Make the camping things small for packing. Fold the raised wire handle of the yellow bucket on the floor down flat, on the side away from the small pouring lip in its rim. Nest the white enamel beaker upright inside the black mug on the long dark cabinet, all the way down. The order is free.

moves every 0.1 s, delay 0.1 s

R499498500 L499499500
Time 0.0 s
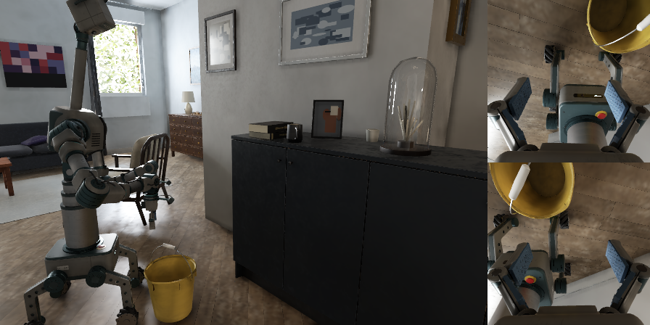C512 R392656592500600500522500402096e360590521 L370657669500600500521500402096e295629677

B500501497
B501504488
B501508475
B502511463
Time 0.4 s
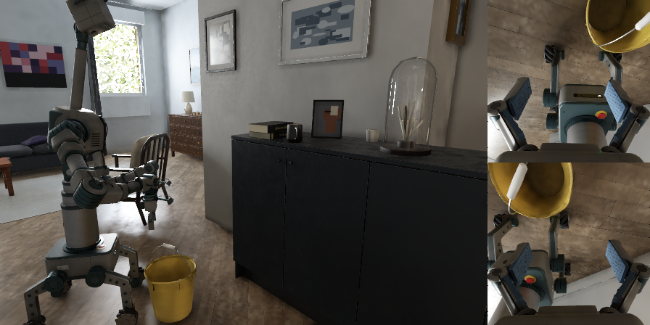C512 R390656590500600500518500402096e356590519 L371657667499600500518501402096e297629678

R499498502 L499498502 B503515452
B504518442
B504520434
B504521429
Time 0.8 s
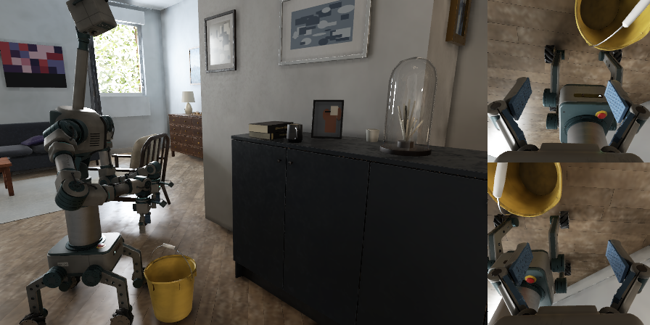C512 R383655580500600500502500400096e337590517 L377657660500600500501500400096e305629683

B505523425
B505523422
B505523423
B505523425
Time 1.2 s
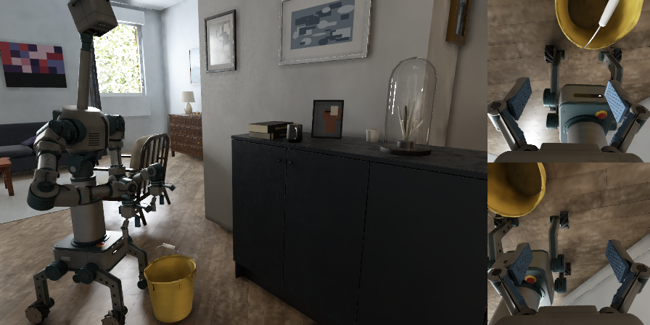C512 R370655569500600500479500402096e311590517 L382657649500600501478501402096e317629687

B505521429
B504519436
B503517445
B503514454
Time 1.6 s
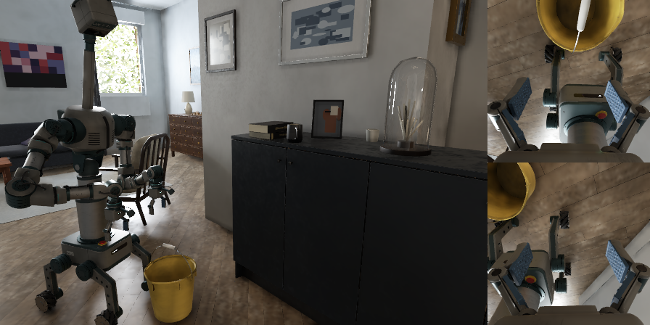C512 R357655563500600500461500408096e289590523 L384657638500600501460501408096e328629688

B502510465
B501507478
B501503490
hold
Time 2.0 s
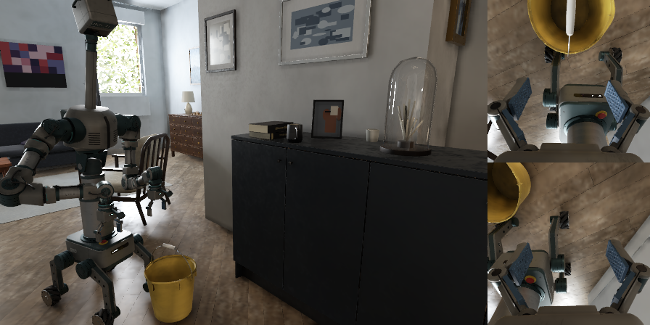C512 R352655561500600500454500411096e281590526 L385657634500600501453500412096e333629687

hold
hold
hold
L500499501
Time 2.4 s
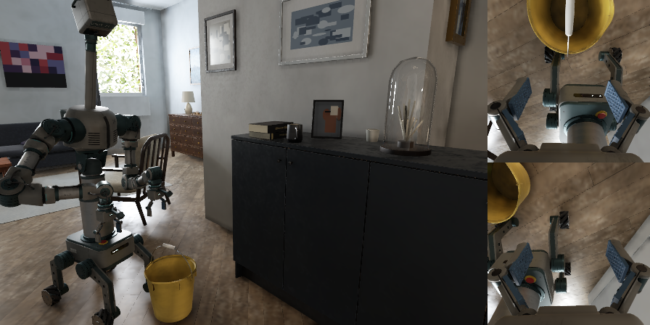C512 R352655560500600500454500411096e281590526 L385657633500600501453500412096e333629687

hold
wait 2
R499504501e499510503 L499504501e500504498
R498512502500500501500e497523506 L498513502500500501500e499512498
R498521502e496533507 L498521502e498519497
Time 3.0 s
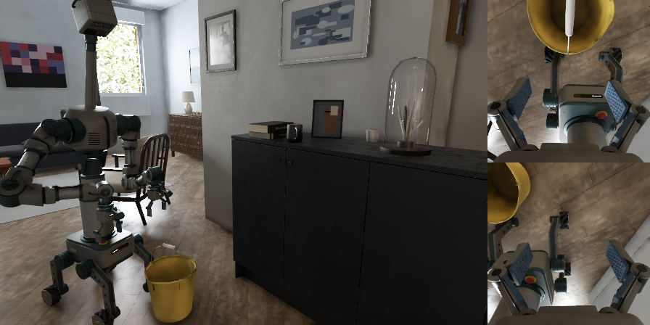C512 R352657561499600500454500411096e281595527 L385659634500600501453500412096e332631687

R499525501e496536507 L499525501e498522497
R500526501500500500500e496536507 L499525500e498522497
R500521500e498532505 L499521501e499521496
R500518500e498529504 L500518501e499521495
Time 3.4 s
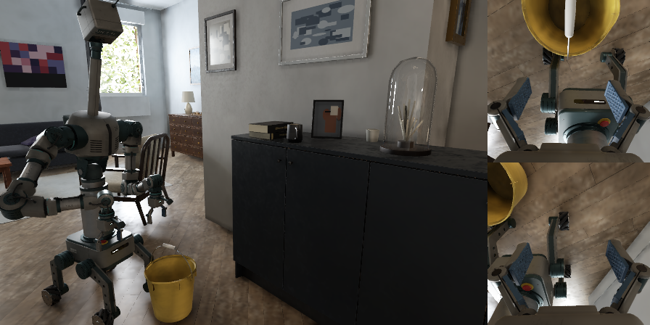C512 R351667561498600501454500411096e280607529 L384669634499600501453500412096e331638687

R501515500e498530504 L501516500e500521495
R501509500499500499500e499528504 L502509500500500499500e502519493
R502501500e499517504 L502501500e501510494
hold
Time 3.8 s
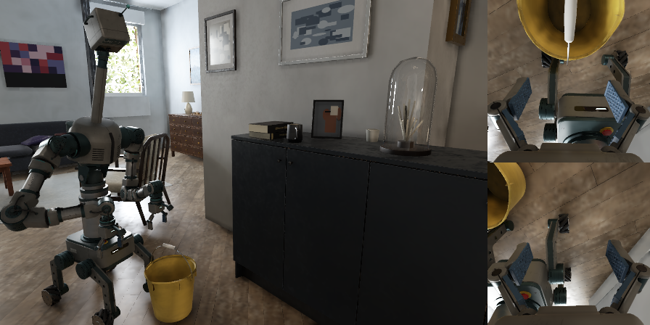C512 R352674561499600500454500411096e279619531 L385676634499600501453500412096e330647685

hold
R498500501500500500500 L499501501500500500500
hold
L501501500500500500460
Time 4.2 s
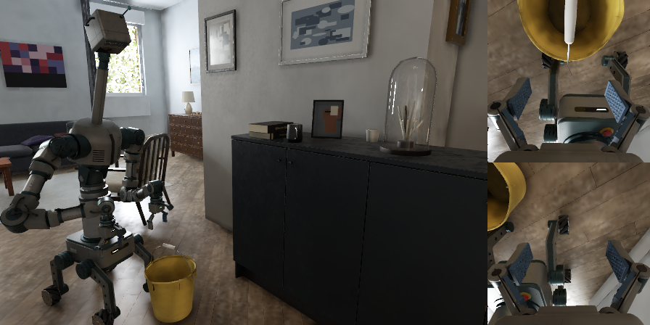C512 R352674560500600500454500411096e278620532 L385675633500600501453500412096e330647685

L505505497500500500460
R500499501 L510510494499501500460
L514515492499501500460
L516516491499501499477
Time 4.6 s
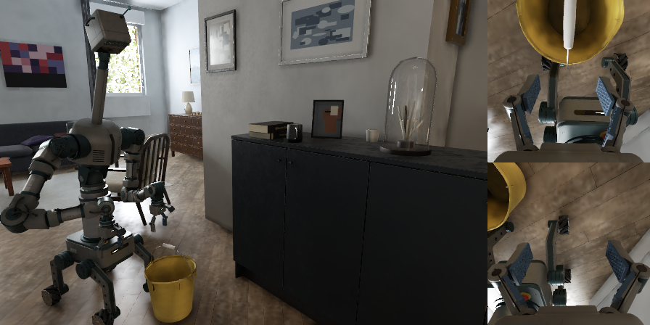C512 R352674560500600500454500411096e278620531 L388679631500600500452500412057e333647683

L513513492
L509509495
L504504499500501500500
hold
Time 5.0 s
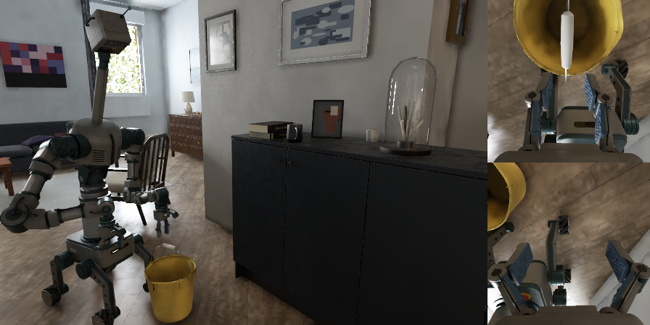C512 R352674560500600500454500411096e278620532 L393685628500600500452500412044e336647682

hold
hold
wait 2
L499498501
hold
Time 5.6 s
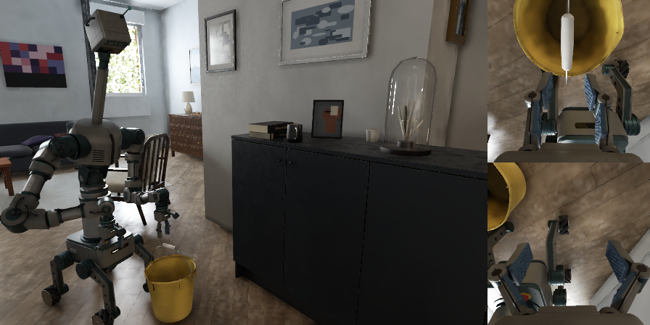C512 R352674560500600500454500411096e278620532 L393685628500600500451500413044e336647682

L500498500
L500498500
hold
L501501500
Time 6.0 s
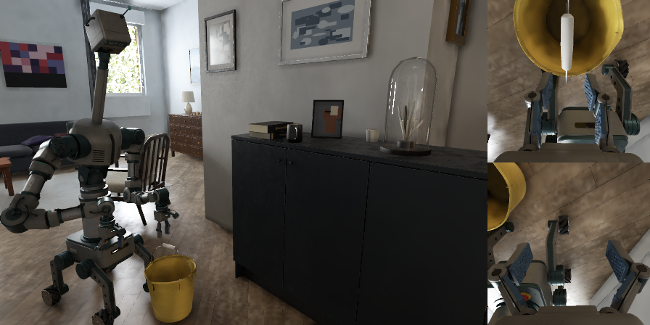C512 R352674560500600500454500411096e278620532 L393684628500600500451500413044e336647682

L507509498500499500500
L513518496
L515525495499499500500
L514527496
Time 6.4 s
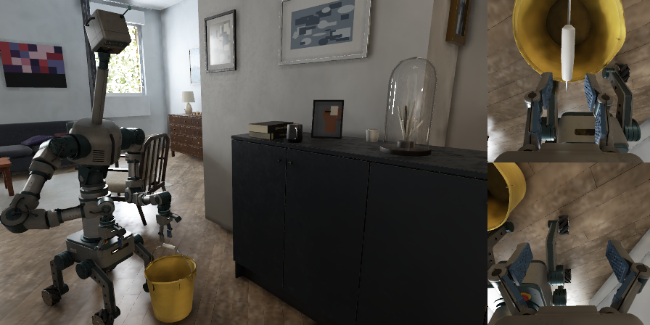C512 R352674560500600500454500411096e278620531 L397690627500600501452500412044e338647681

L510527499499499500500
L507524504498499500500
L506516511494500501500
L508508517491500504500
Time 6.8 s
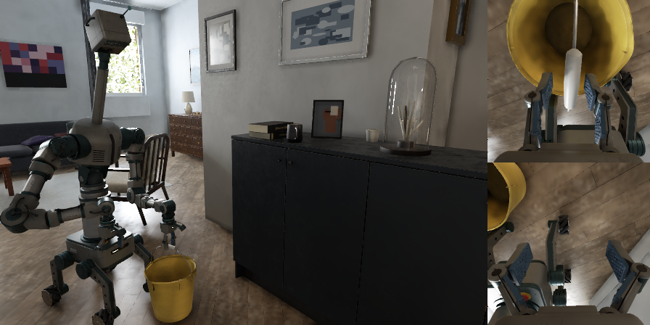C512 R352674560500600500454500411096e278620532 L401702628498600497453496412044e342647682

L510505521490500505500
L510506522490500505500
L511509524490500504500
L512512524490500505500
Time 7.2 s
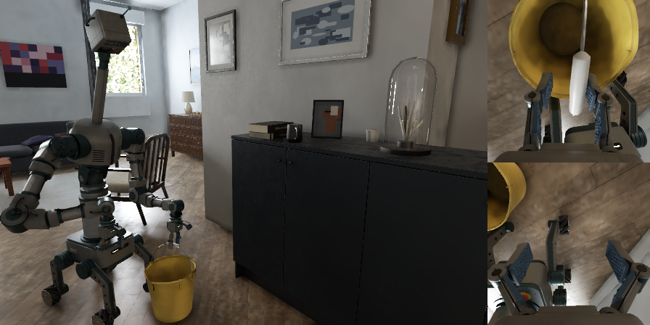C512 R352674560500600500454500411096e278620532 L405705636491598484454482413044e343648687

L512515523490500505500
L512516522490500505500
L511517521490500505500
L510518520490500504500
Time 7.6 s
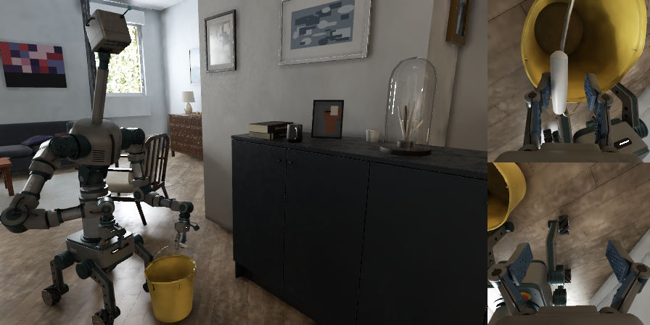C512 R352674560500600500454500411096e278620531 L411712645484594470456466417044e347648694

L508520518490500504500
L508520516491500504500
L507517513494500503500
L505515510496500502500
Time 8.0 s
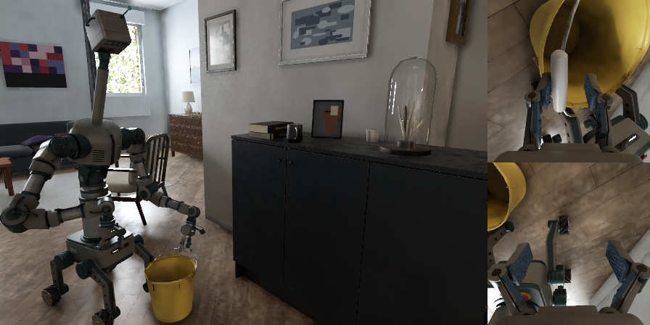C512 R352674560500600500454500411096e278620531 L415722653477587457459451423044e356647698

L503515508
L502516506
L501517503
L500517501
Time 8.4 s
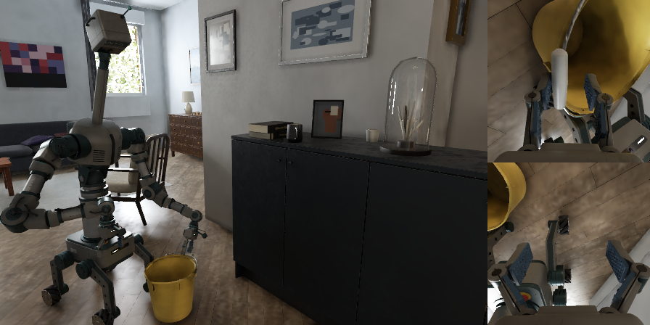C512 R352674560500600500454500411096e278620531 L416730656476586455459449424044e361646698

L500515501
L500513501
hold
hold
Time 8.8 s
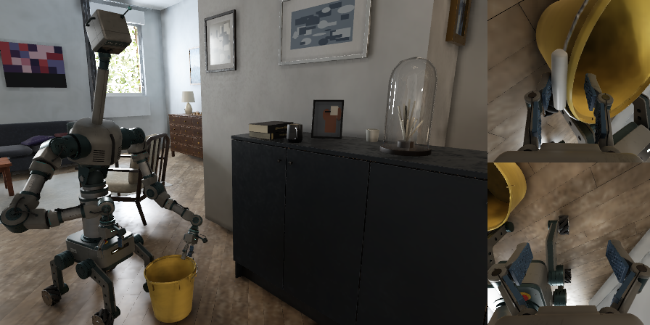C512 R352674561500600500454500411096e278620531 L416736656476586455459449424044e364645697

hold
L499499500
hold
hold
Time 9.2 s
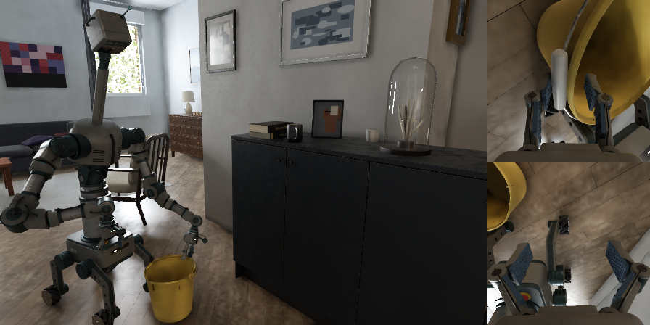C512 R352674561500600500454500411096e278620531 L416736656476586456459450424044e364645696

hold
R504499511 L503488506500500500540
R509499523 L506478512500500500540
R515500535 L508470517500500500540
R519501543 L508464519500500500540
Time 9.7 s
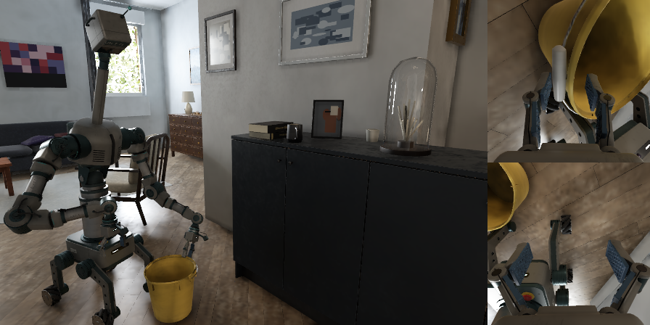C512 R355674567500600500454500411096e284625536 L418730659477587456459450424062e361646700

R521501548 L507458520501498500526
R521501549 L505454518502496500500
R520501548 L502449516504493500500e487503509
R519501544 L500447513505492501500
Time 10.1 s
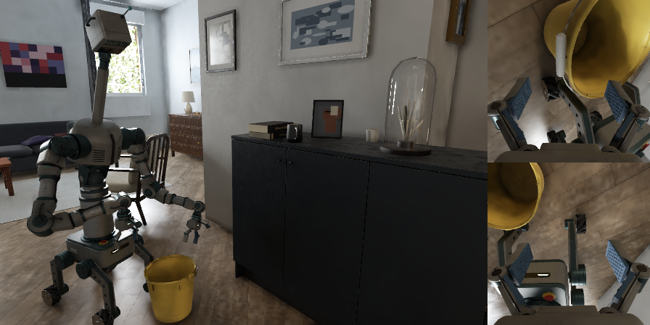C512 R364676587499600500454500411096e298634549 L421712667480588457462453420096e355647707

R514500534 L498446511505492501500
R509500523 L498446510505492501500
R504499511 L499445510506491500500e502499508
R501499504 L499445510506491500500e509495521
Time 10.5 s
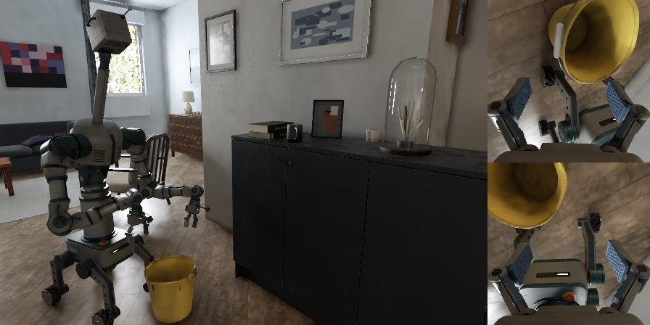C512 R370677600499600500454499411096e306637557 L421689671485591462473460413096e352647710

L498446510505492501500e516491532
L498445510505492501500e523487536
L499445510505492501500e527484536
L499445509505492501500e531480534
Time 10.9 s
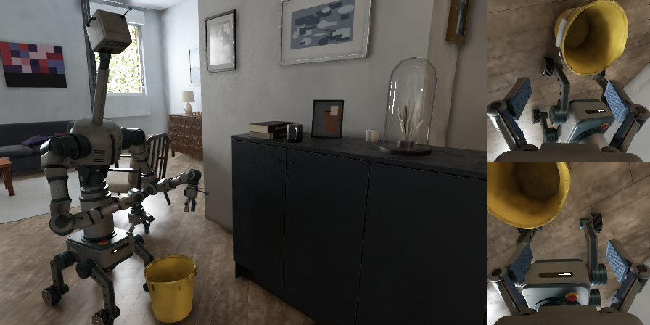C512 R370677600499600500454500411096e306637557 L421669675490594468483467407096e356644721

L499445509505492501500e536472539
L498444510505491500500e539463543
L498445510505491500500e540457541
L498445510505492501500e540453536
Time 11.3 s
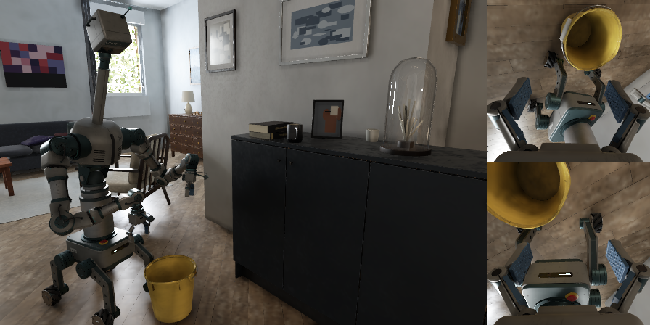C512 R370677600500600500454500411096e306637557 L420643680495597476497476403096e375628742

L498445510505492501500e539450530
L498444510505492501500e536447525
L498444510505491500500e532444521
L499443510505491500500e528442518
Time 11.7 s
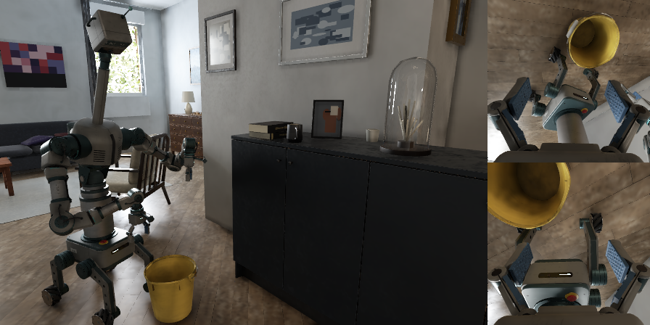C512 R370677600500600500454500411096e306637557 L420624683497598482507483402096e387612751

L498444510505492501500e524441514
L498445510505492501500e519441512
L498450509504492500500e513447509
L499456507503493500500e508454506
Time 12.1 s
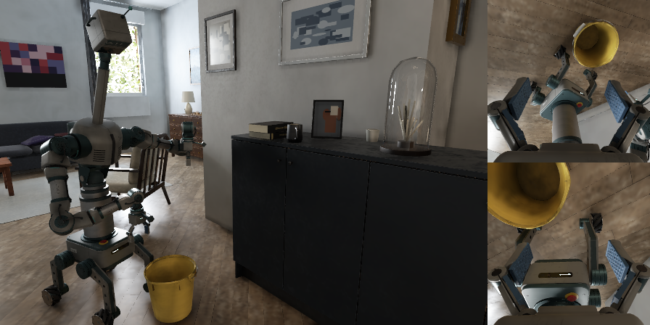C512 R370677600500600500454500411096e305637557 L420598688499600491521492403096e398581758

L499461506503494500500e505458504
L498466506503495500500e502464504
L498472505503495500500e501470502
L498473505502496500500e499472502
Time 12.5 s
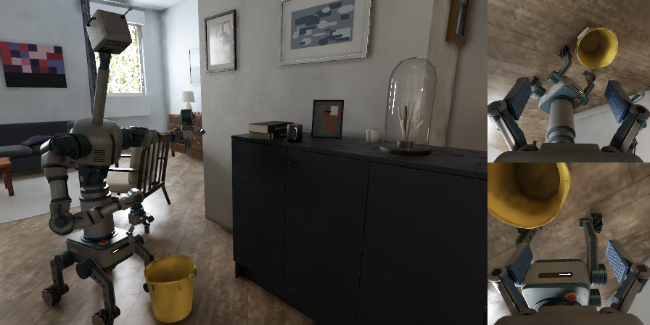C512 R370677600500600500454500411096e305637557 L420584690500600496528496404096e399568759

L498473505502496500500e498471502
Re502499500 L498475504502496500500e497472501
Re502499500 L499480503502497500500e498479500
L499489501e499490499
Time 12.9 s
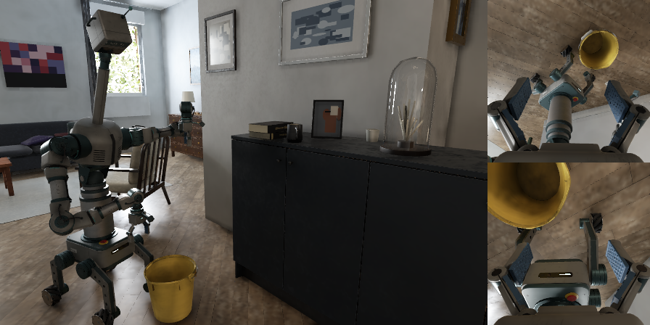C512 R370677600500600500454500411096e306637556 L420573693500600499535499406096e398554760

hold
hold
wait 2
R499498499 L498498499
R499497499
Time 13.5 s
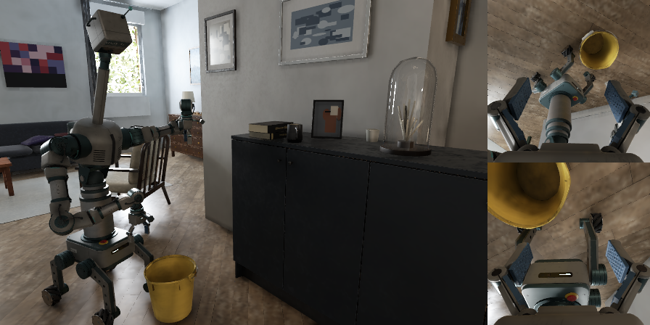C512 R370677600500600500454500411096e305637556 L420572693500600500535500406096e398553760

L498497499
hold
R499499500 L498498499
hold
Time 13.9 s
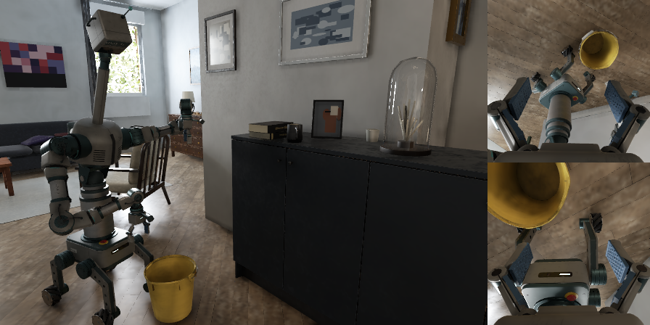C512 R370676600500600500454500411096e305637556 L419571693500600500535500406096e398553760

R499497500 L499497500
R500493499500500499500e500497502 L498493500e500496500
R501488499e498492505 L498488500500500499500e499490500
R500483500e497486507 L497482500e498485500
R499479500e497481508 L497478500e498481499
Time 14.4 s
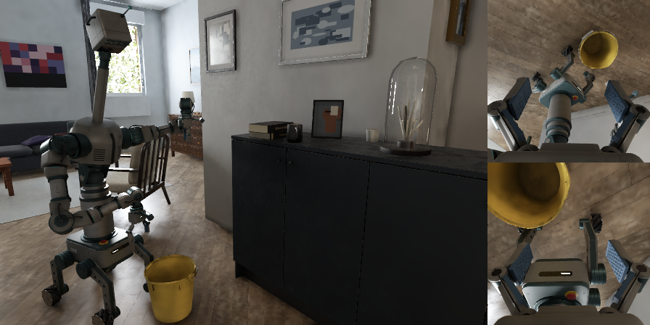C512 R371673600500600500454500411096e305634558 L419568693501600500535500406096e397549760

R500475499499501499500e497479508 L498475500e498478499
R500472499e498478507 L499472499499500500500e499477498
R499473500500500500500e499478506 L499473499e499478498
R499477500e499478505 L499476499500500499500e499479498
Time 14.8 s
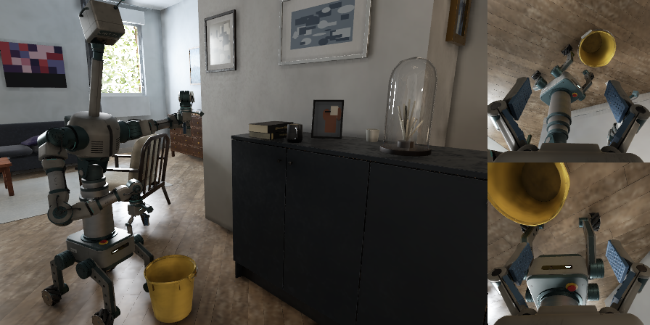C512 R371662599501600499453500412096e303624560 L419557693501600499535499406096e396539760

R499479500e499478505 L499477500e498479499
R499478500e498478505 L498477500e498479499
R499477500e498478505 L498477500e498479499
R499477500e499478505 L499477499e499478498
